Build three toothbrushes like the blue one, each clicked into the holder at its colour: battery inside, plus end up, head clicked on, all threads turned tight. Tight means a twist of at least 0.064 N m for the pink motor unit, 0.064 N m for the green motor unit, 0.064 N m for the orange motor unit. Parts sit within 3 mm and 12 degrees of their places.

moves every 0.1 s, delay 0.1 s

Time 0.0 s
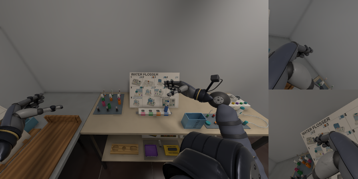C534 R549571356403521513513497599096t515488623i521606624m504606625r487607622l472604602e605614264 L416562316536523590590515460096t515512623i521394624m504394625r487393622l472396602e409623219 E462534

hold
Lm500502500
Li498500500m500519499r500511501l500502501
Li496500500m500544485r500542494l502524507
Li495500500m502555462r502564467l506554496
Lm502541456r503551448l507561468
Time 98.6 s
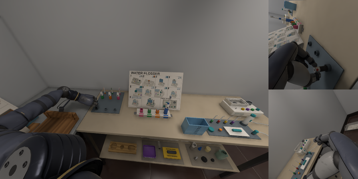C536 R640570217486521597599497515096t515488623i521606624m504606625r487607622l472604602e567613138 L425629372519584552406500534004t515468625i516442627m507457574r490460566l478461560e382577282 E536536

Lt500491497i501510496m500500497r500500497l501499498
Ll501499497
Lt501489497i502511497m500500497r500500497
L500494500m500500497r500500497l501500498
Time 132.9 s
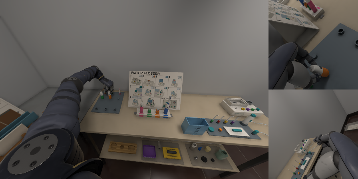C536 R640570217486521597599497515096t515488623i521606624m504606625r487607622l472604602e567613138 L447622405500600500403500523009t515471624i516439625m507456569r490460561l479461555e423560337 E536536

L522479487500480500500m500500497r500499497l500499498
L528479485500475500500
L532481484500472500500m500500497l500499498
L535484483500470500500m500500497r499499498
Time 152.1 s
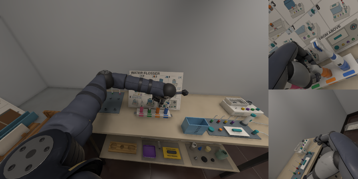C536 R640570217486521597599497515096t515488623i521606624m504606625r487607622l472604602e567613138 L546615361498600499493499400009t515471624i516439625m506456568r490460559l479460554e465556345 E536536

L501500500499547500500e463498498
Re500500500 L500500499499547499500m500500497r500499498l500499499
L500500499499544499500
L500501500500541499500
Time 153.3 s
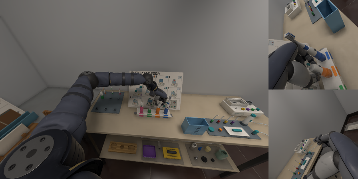C536 R640570217486521597599497515096t515488623i521606624m504606625r487607622l472604602e567613139 L546615361499600501400499499009t516470624i516438625m507455563r490458556l478458551e446557344 E536536

L500500500500503500500t500481493i503519493r500499500
L500500500500515500500t500479493i503521492
L500500500500528501500t500478492
L500500500500538501500
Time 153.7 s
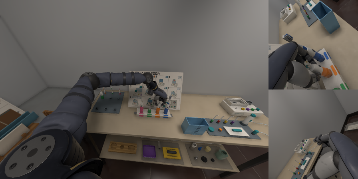C536 R640570217486521597599497515096t515488623i521606624m504606625r487607622l472604602e567613139 L546615361499600501401498515008t516470624i516438625m507455563r490457556l478458551e447559345 E536536

L500500500500544500500i504522492e531510502
L499500499500547500500
L499500499500543500500
L500500499499526500500t496480493i504522491
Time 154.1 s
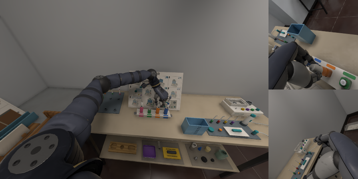C536 R640571217486522597599497515096t515488623i521606624m504606625r487607622l472604602e567613139 L546616361500600502436498577008t521469624i515438625m507455563r490457556l478458551e464564345 E536536

hold
Lt491479493i504522491
hold
Lt495485495i503516494
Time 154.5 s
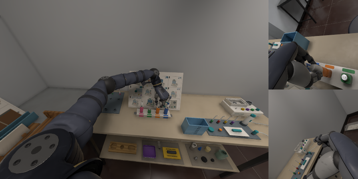C536 R640571217486521597599497515096t515488623i521606624m504606625r487607622l472604602e567613139 L546616361500600501441499581008t520469624i515438625m507455563r490457556l478458551e466565345 E536536

Lt499496499i501505499
Lt501501500i500499500
Lt501502500i500498500
Lt500503500i500497500
Lt499504500i500496500
Lt497508500i500492500m500499504r500501502l500501501
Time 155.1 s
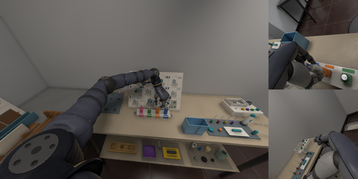C536 R640571217486521597599497515096t515488623i521606624m504606625r487607622l472604602e567613139 L546616361500600501442499581013t521473624i515435625m507455563r490457556l478458551e466565345 E536536

Lt496506500m500500506r500502506l501502505
Lt496504500m500500506r500501505l500502504
Lt497501500i500498500m500500505r500503504l501502506
L500497500t498501500m500501505r500502504
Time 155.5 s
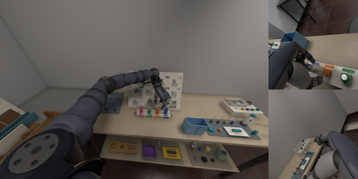C536 R640571217486521597599497515096t515488623i521606624m504606625r487607622l472604602e567613139 L546616361500600501442499581023t517479624i515428625m507455569r490459561l478460555e466565345 E536536

L500488500m500501504l501500504e500491501
L500478500t499500500l500500502
L499474500m500500501r500499501
L497475500r500499501
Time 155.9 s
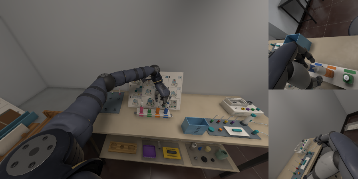C536 R640570217486521597599497515096t515488623i521606624m504606625r487607622l472604602e567613139 L546608361500600502442499581023t516479624i515427625m507456573r490461565l479461559e466561345 E536536

L489480505500496500500r500499501
L478486509500490500500
L465489514500484500500r500500501e457494499
L455490517500479500500e447493496
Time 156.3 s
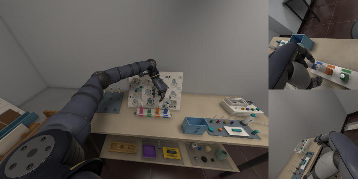C536 R640570217486521597599497515096t515488623i521606624m504606625r487607622l472604602e567613139 L539601363500600502434498575023t515479624i515427625m507456574r490460566l478461559e460558346 E536536

L449492520500474499500e440495491
L445494521500470499500
L444496522500467500500
L444498522500465500500
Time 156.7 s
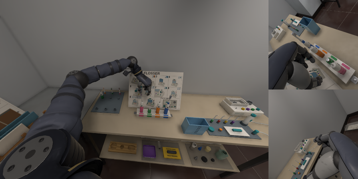C536 R640570217486521597599497515096t515488623i521606624m504606625r487607622l472604602e567613138 L516597372500600502409499541023t515479624i515427625m507456574r490460566l478461559e434555342 E536536

L444500522500463500500
L444501522500462500500
L444501522500461499500
L444502522500461499500
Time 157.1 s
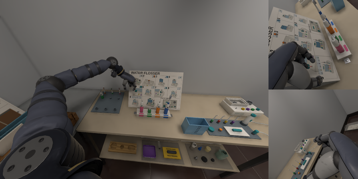C536 R640570217486521597599497515096t515488623i521606624m504606625r487607622l472604602e568613139 L491597382499600501401500485023t515479624i515427625m507456574r490460566l478461559e411556330 E536536

L445504522499462500500
L445505522499462500500
L445506522500462500500
L445507522500464500500
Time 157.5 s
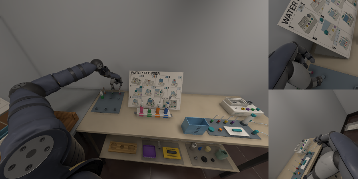C536 R640570217486521597599497515096t515488623i521606624m504606625r487607622l472604602e567613138 L463599393500600500432500427023t515479624i515427625m507456574r490460566l478461559e395557315 E536536

L446509521500467500500
L448511521500469500500
L453513519500474501500
L460513516500479501500
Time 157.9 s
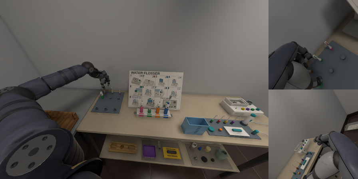C536 R640570217486521597599497515096t515488623i521606624m504606625r487607622l472604602e567613139 L442603401500600500468500405023t515479624i515427625m507456574r490460566l478461559e392557311 E536536

L468513512500484500500
L476513510500488500500
L484513506500493501500
L492512503500496501500
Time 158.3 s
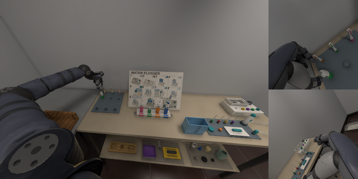C536 R640570217486521597599497515096t515488623i521606624m504606625r487607622l472604602e567613139 L429609406500600500490500401023t515479624i515427625m507456574r490460566l478461559e392557310 E536536

L497507501
hold
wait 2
L500501500
L500507501501501499500
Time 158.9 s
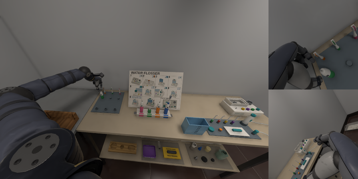C536 R640570217486521597599497515096t515488623i521606624m504606625r487607622l472604602e567613139 L428612407500600500492500400023t515479624i515427625m507456574r490460566l478461559e392557310 E536536

L501515501
L500519500
L500520500
L500518500
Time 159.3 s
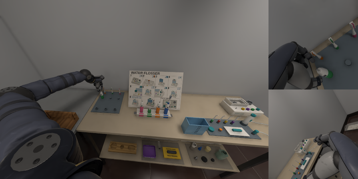C536 R640570217486521597599497515096t515488623i521606624m504606625r487607622l472604602e567613138 L428618407500600500491500400023t515479624i515427625m507456574r490460566l478461559e392558310 E536536

L501515500
L500512500
L500508500
hold
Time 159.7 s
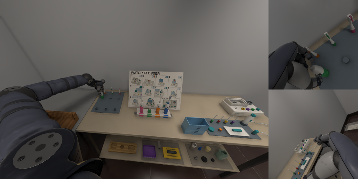C536 R640570217486521597599497515096t515488623i521606624m504606625r487607622l472604602e567613138 L428624407500600500491500400023t515479624i515427625m507456574r490460566l478461559e393558311 E536536

hold
hold
Lt500495500i500505500
hold
Lt500495500
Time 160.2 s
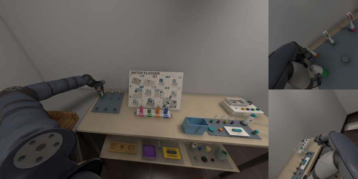C536 R640570217486521597599497515096t515488623i521606624m504606625r487607622l472604602e567613139 L428625407500600500491500400022t515478624i515428625m507456574r490460566l478461559e393558311 E536536

Lt500496500i500505500
Lt500496500
Lt500496500i500505500
Lt499496500i500505500
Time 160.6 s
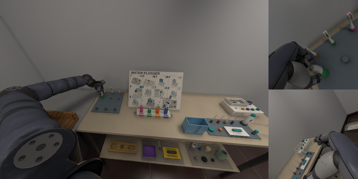C536 R640570217486521597599497515096t515488623i521606624m504606625r487607622l472604602e567613139 L428625407500600500491500400013t516472624i515434625m507456574r490460566l478461559e393558311 E536536

Lt499498500i500503500
L500501500t500494498i500506498r500500499
Lt502487496i502512496m500500497r500500497l501499498
Lt502483494i503516494
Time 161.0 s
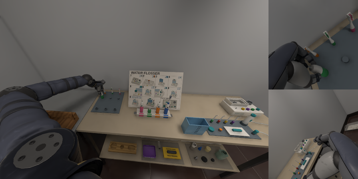C536 R640570217486521597599497515096t515488623i521606624m504606625r487607622l472604602e567613139 L428625407500600501491501400010t515471625i515436626m507456574r490460566l478461559e393558311 E536536

Lm500500497r500500497l501499497
L500496500t501483495i502516495m500500497r500500497
L500490500m500500497r500500497l500500498
L503483498500503500500m500500497r500500497l500500498
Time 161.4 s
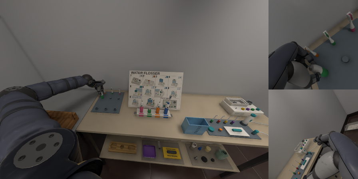C536 R640570217486521597599497515096t515488623i521606624m504606625r487607622l472604602e567613138 L428625407500600500491500400008t515470624i516438625m507456570r490460562l479460556e393558311 E536536

L510476495500509500500
L519470491500517500500t502484495m500500497r500499497l500499498
L528466488500525500500
L537466484500532500500
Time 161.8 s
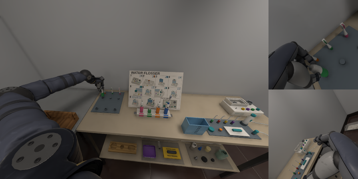C536 R640570217486521597599497515096t515488623i521606624m504606625r487607622l472604602e567613138 L433615405500600500478500403008t515469624i515437625m507456567r490460559l479460554e391557310 E536536

L543468481500538500500m500500497r500499498l500499498
L546472480499542500500
L548476480499543500500
L547480480499543500500m500499499r499499499
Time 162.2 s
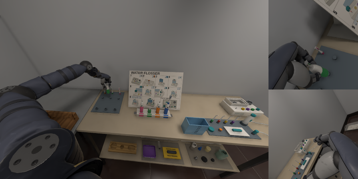C536 R640570217486521597599497515096t515488623i521606624m504606625r487607622l472604602e568613139 L450601397500600500430500429008t515469624i515437625m507456563r490459557l478458552e393557312 E536536

L546483480499544500500
Re500500500 L546485480499544500500e529498529
L546487480500543500500e534496530
L546488480500543500500e539496530
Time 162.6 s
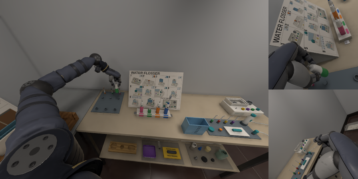C536 R640570217486521597599497515096t515488623i521606624m504606625r487607622l472604602e567613138 L471593388499600500401499488008t515469624i515437625m507455562r490458556l478458551e404557324 E536536

L546490480499543500500
L547491480499543500500
L548494479499543500500
L550496477499543500500
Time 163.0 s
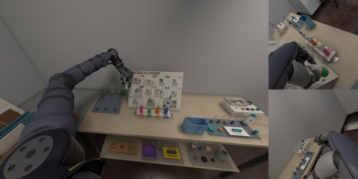C536 R640570217486521597599497515096t515488623i521606624m504606625r487607622l472604602e568613138 L492588379499600500414500552008t515469624i515437625m507455562r490458556l478458551e423556337 E536536

L553498476500542500500e563495517
L552501477500539500500e564493512
L548504479500534500500
L542509481500528500500e551498501
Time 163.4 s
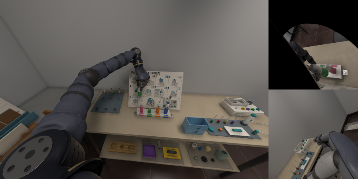C536 R640570217486521597599497515096t515488623i521606624m504606625r487607622l472604602e567613138 L514587369499600499462500593008t515469624i515437625m507455562r490458556l478458551e450554345 E536536

L534514485500522500500e541496498
L523519490500515500500e529500498
L512524495500508499500
L504528498500503499500
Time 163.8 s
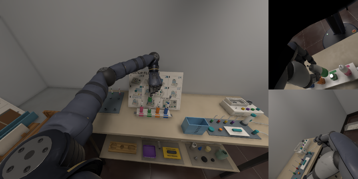C536 R640570217486521597599497515096t515488623i521606624m504606625r487607622l472604602e567613139 L529593362499600500496500600008t515469624i515437625m507455562r490458556l478458551e469553345 E536536

L500530500
L499528500
L499521500
L500513500
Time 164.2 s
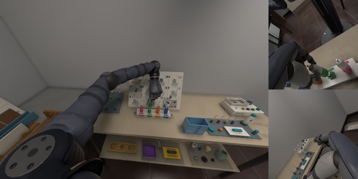C536 R640570217486521597599497515096t515488623i521606624m504606625r487607622l472604602e568613138 L531606362499600500499500600008t515469624i515437625m507455562r490458556l478458551e470559345 E536536

hold
hold
hold
L499502500499500500500
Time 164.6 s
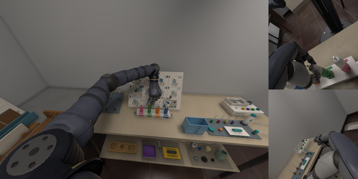C536 R640570217486521597599497515096t515488623i521606624m504606625r487607622l472604602e568613138 L531609362500600500499500600008t515469624i515437625m507455562r490458556l478458551e470561345 E536536

L499505501498500500500
L499505501
L500504501
L500505500
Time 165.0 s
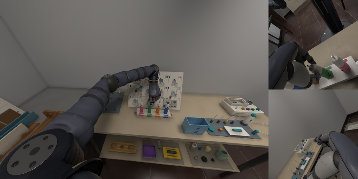C536 R640570217486521597599497515096t515488623i521606624m504606625r487607622l472604602e568613138 L530611362500600498499502600008t515469624i515437625m507455562r490458556l478458551e470562345 E536536

L500506500
L500506500
L500506500e500499500
hold
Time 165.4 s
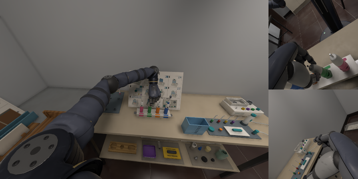C536 R640570217486521597599497515096t515488623i521606624m504606625r487607622l472604602e568613138 L531614362500600498499502600008t515469624i515437625m507455562r490458556l478458551e471563345 E536536

hold
hold
hold
L500501500500512501500
L500501500500525501500
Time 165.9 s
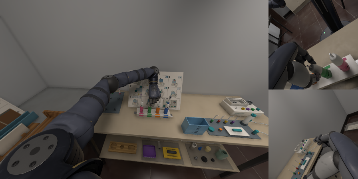C536 R640570217486521597599497515096t515488623i521606624m504606625r487607622l472604602e568613139 L530614362500600498499502600008t515469624i515437625m507455562r490458556l478458551e471563345 E536536

L501501500500534500500e527488495
Re498498500 L501501500500540500500e528477494
L500501500500542500500e526474493
L500501500500539501500e519479493
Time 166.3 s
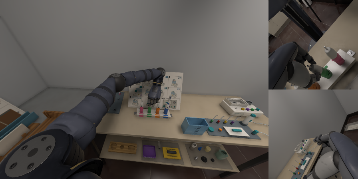C536 R640570217486521597599497515096t515488623i521606624m504606625r487607622l472604602e567613139 L531615362499600499552502585008t516469624i515437625m507455562r490458556l478458551e484555342 E536536

L500501500500524501500
hold
L499501501500501500500
hold
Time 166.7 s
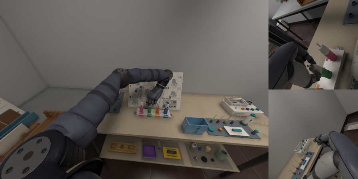C536 R640570217486521597599497515096t515488623i521606624m504606625r487607622l472604602e567613139 L530614362498600499575502566008t516469624i515437625m507455562r490458556l478458551e486552341 E536536

L500501500t501488497i502513496r500499500
Lt500496499i500504499
Lt500501500i500499500r500501500
Lt500502500i500498500r500501500
Lt500503500i500497500
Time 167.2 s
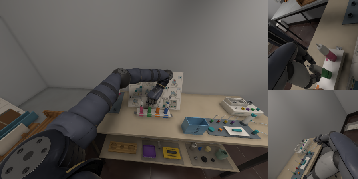C536 R640570217486521597599497515096t515488623i521606624m504606625r487607622l472604602e567613138 L531614362498600499575502566011t516471624i515436626m507455562r490458556l478458551e486552341 E536536

Lt500504500i500496500
Lt500506500i500494500m500501505r500500503l501502502
Lm500502507r500501504l500501503
Lm499501508r500501507l501502506
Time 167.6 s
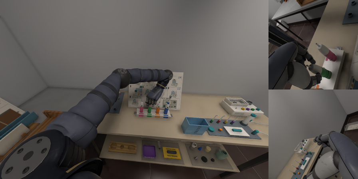C536 R640570217486521597599497515096t515488623i521606624m504606625r487607622l472604602e567613138 L531614362498600499575502566018t516476624i515430625m507456565r490459558l478459552e486552341 E536536

Lt499501500m499500506
L500500500500498500500m500500502r500500504l500500503
L500500500500485500500m500500503r500500502l500500502
L499500500500470500500r500500502l500500502
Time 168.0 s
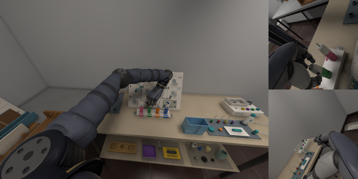C536 R640570217486521597599497515096t515488623i521606624m504606625r487607622l472604602e567613138 L531614362498600499572502569021t515478624i515428626m506457571r490459564l478460558e486552341 E536536

L499500500500459500500e481502505
L499500500500452500500m500500501
L500500500500449499500r500500501
L500500499500448499500e452499508
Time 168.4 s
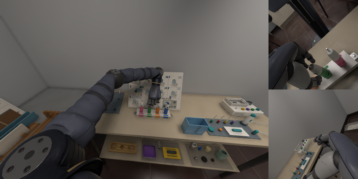C536 R640570217486521597599497515096t515488623i521606624m504606625r487607622l472604602e567613138 L531615362498600498515502599020t515478624i515428626m506457574r490460566l478461559e478554343 E536536

L500499500500448499500
L500499500500448499500
L500500499500448499500e444494497
L500500499501449499500
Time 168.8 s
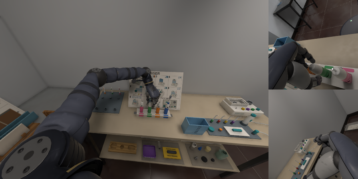C536 R640570217486521597599497515096t515488623i521606624m504606625r487607622l472604602e567613138 L531615362500600498432502574020t515478624i515428626m506457574r490460566l478461559e451553345 E536536

L500499500501450499500e455487491
L500499500500452499500
L500500499500459499500e476481491
L500500499500467500500
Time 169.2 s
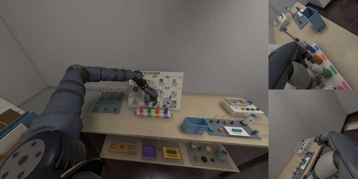C536 R640570217486521597599497515096t515488623i521606624m504606625r487607622l472604602e567613138 L531614362501600499402502518020t515478624i515428626m506457574r490460566l478461559e437548342 E536536

L500499500500471500500
L500500500500472500500
L500500499500473500500e501481496
L500500499500473500500e501495499
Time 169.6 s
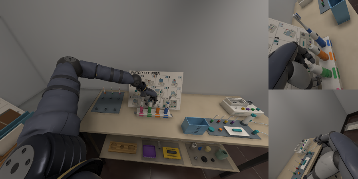C536 R640570217486521597599497515096t515488623i521606624m504606625r487607622l472604602e567613138 L531614362502600500405502470020t515478624i515428626m506457574r490460566l478461559e434537339 E536536

L500500500500473500500e497506501
L500500501500471500500e501516504
L500500501501464500500
L500500501501457500500
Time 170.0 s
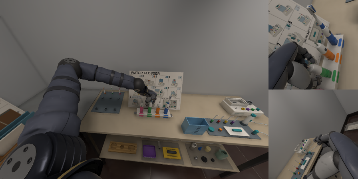C536 R640570217486521597599497515096t515488623i521606624m504606625r487607622l472604602e567613138 L531615362501600500423501436020t515478624i515428626m506457574r490460566l478461559e434541340 E536536

L501499500501453500500
L501499500500449500500e542497508
L501500501500448500500
L500500500500448501500e553496503
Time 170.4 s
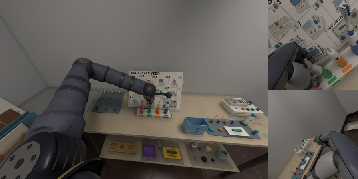C536 R640570217486521597599497515096t515488623i521606624m504606625r487607622l472604602e567613138 L531614362502600502486502401020t515478624i515428626m506457574r490460566l478461559e447541343 E536536

L500500500500448501500
L500500500500450501500
L500500499500467501500
hold
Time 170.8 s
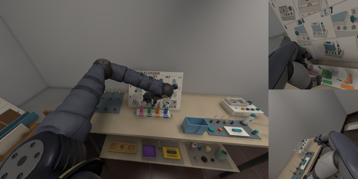C536 R640570217486521597599497515096t515488623i521606624m504606625r487607622l472604602e567613138 L531614362500600502556502417020t515478624i515428626m506457574r490460566l478461559e467542344 E536536

Lm500500501
hold
Lt500497500i500504500
Lt500495500i500505500
